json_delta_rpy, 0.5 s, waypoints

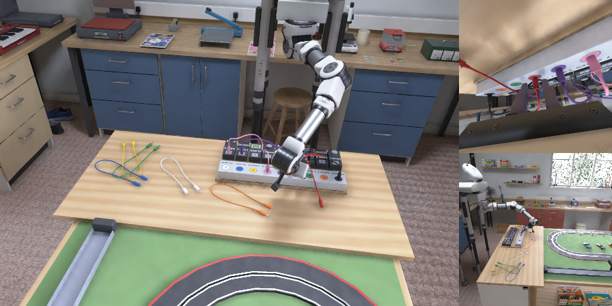R 716 39 77, -69 22 -69, -31 -95 1, 28. Base. Camera 1771 -43 890, -80 -12 -58, -17 99 2

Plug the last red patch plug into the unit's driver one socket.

{"arm": {"position": {"x": 32.9, "y": 24.7, "z": 56.3}, "rotation": {"roll": -9.9, "pitch": -29.7, "yaw": 21.2}}}
